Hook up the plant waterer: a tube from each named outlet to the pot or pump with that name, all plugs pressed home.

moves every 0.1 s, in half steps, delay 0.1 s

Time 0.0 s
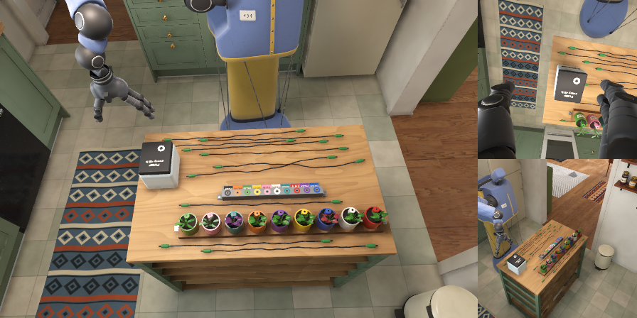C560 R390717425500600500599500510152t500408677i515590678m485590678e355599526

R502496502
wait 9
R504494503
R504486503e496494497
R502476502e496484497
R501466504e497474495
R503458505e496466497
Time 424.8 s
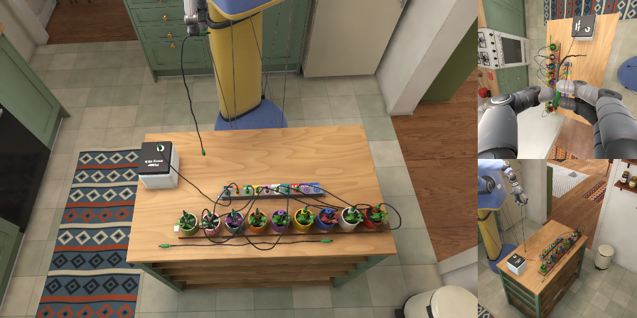C560 R467638426501591458499542591002t500486659i515507661m485513660e376536519

hold
hold
hold
hold
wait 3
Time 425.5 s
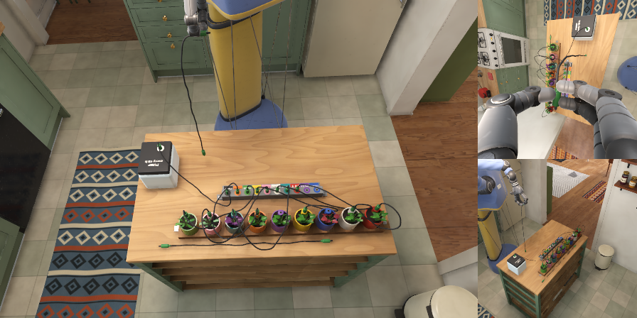C560 R467638426501591458499542591002t500486659i515507661m485513660e376536519

hold
hold
hold
hold
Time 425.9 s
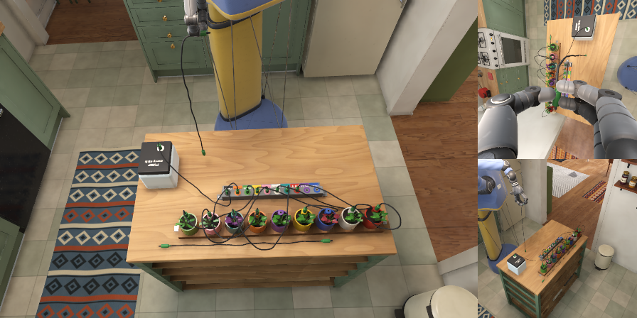C560 R467638426501591458499542591002t500486659i515507661m485513660e376536519

hold
hold
hold
hold
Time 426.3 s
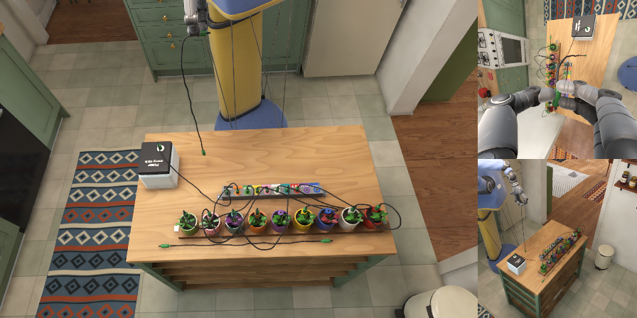C560 R467638426501591458499542591002t500486659i515507661m485513660e376536519

hold
hold
hold
hold
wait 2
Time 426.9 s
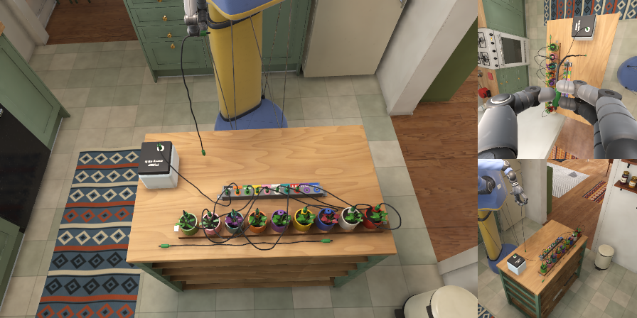C560 R467638426501591458499542591002t500486659i515507661m485513660e376536519

hold
hold
hold
hold
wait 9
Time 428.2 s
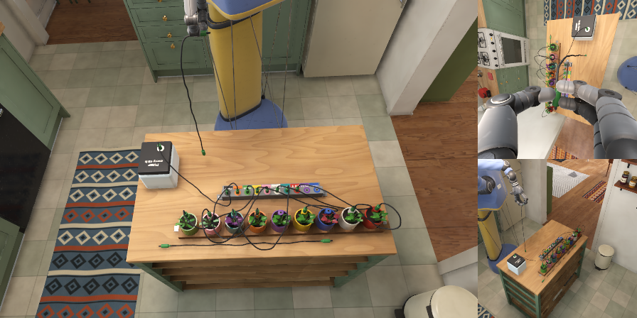C560 R467638426501591458499542591002t500486659i515507661m485513660e376536519

hold
hold
hold
hold
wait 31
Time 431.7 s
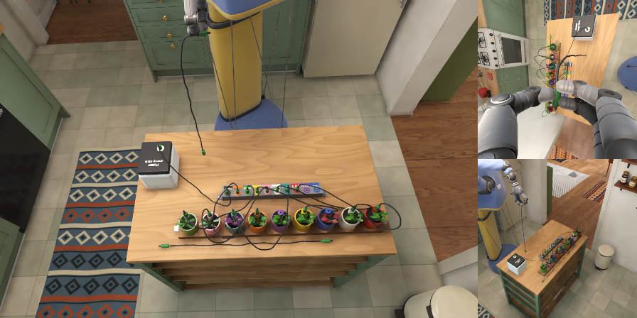C560 R467638426501591458499542591001t500486659i515507661m485513660e376536519

hold
hold
hold
Rt500524482i500481488
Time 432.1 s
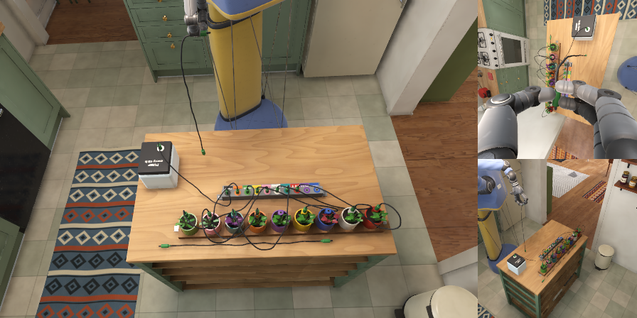C560 R467638426501591458499542591001t500486659i515506660m485513660e376536519

hold
hold
hold
hold
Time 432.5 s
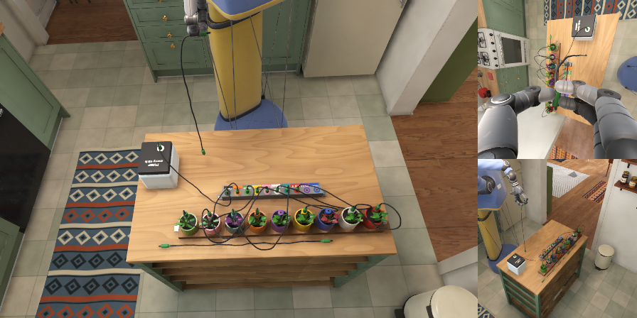C560 R467638426501591458499542591001t500486659i515505660m485513660e376536519

hold
hold
hold
hold
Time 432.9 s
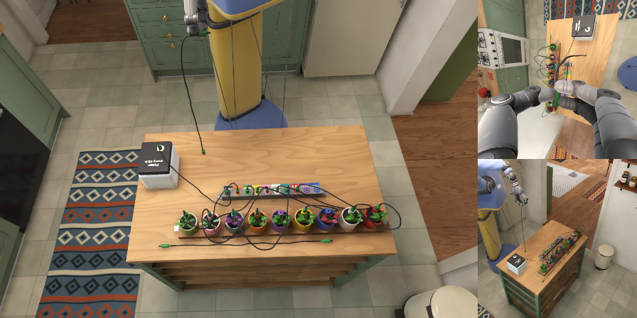C560 R467638426501591458499542591001t500486660i515505659m485513660e376536519

hold
hold
hold
hold
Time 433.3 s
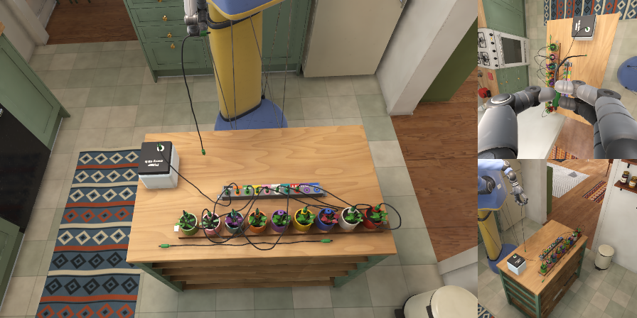C560 R467638426501591458499542591001t500486660i515505660m485513660e376536519

hold
hold
R479508505501490494500
R461520507502480488500
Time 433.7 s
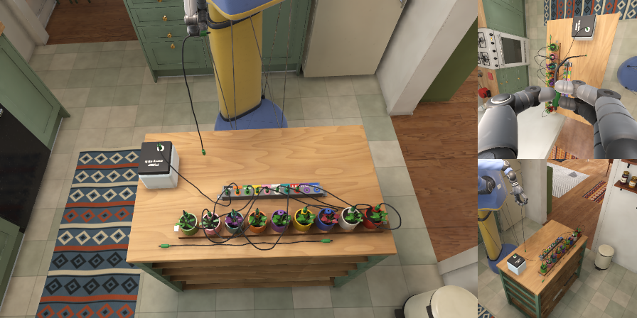C560 R465639426504591459497542591001t500486660i515505660m485513660e371540520

R461530507500474484500
R475534507498472484500e407604515
R489534507498472486500e423594515
R505534505496470485500e425608503
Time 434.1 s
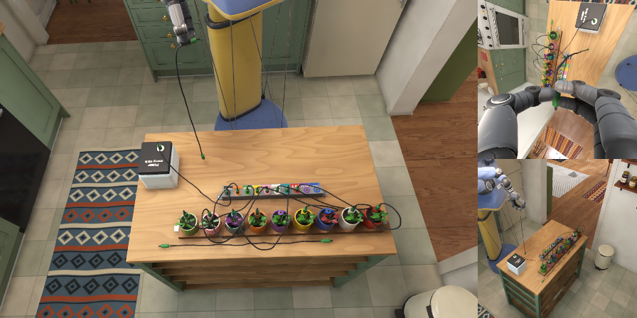C560 R458646426524589461483543589001t500486660i515505660m485513660e351562523

R539546495493462479500e426632477
R569560485490456472500
R592558479488458470500
R606548477486464470500
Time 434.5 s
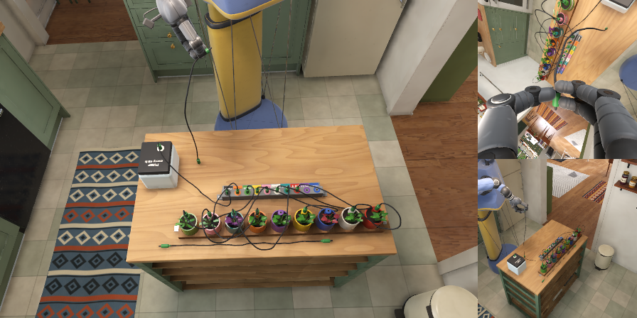C560 R472658424551580467467554577001t500486660i515505659m485513660e338591512

R618540478486472470500
R624536483488476468500
R623534487488478468500
R621534487486482468500
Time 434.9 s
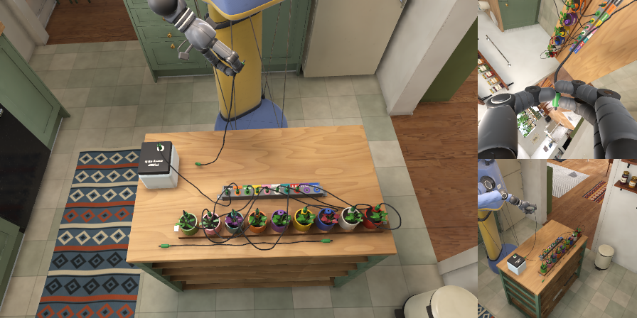C560 R498667419573563473466568565001t500486660i515505659m485513660e340617493

R617538484486486468500
R611544483488490470500
R607552485490494474500
R605558485489496478500
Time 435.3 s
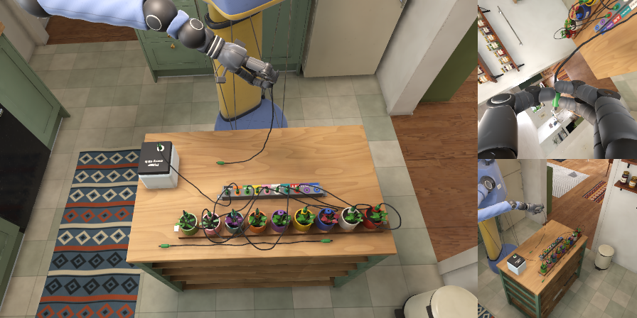C560 R524676415587544476476579556001t500486660i515505659m485513660e348645475

R601564486488500482500
R594570489488504486500
R592578491487506492500
R590584491486508496500
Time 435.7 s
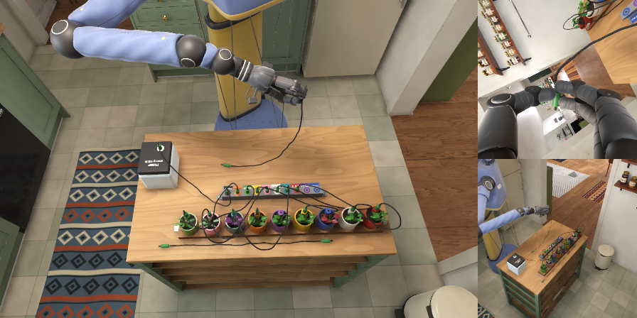C560 R546692411591532472484586549001t500486660i515505659m485513660e363674464

R586588492486510502500
R582596493485510508500
R576598493484512514500
R570604490481516522500
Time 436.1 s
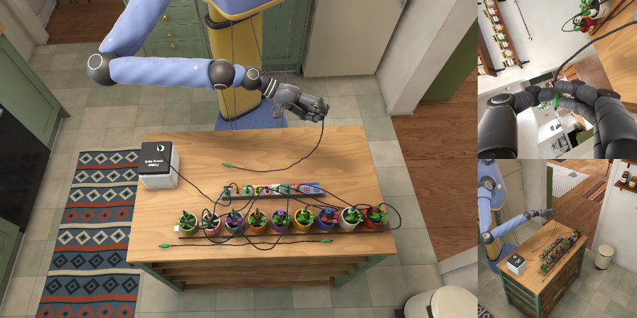C560 R564712409587533463483590539001t500486660i515505659m485513660e382699459

R562608487475516531500
R555610486470516540500e591572485
R543608480467518550500e596558481
R530600474466518558500
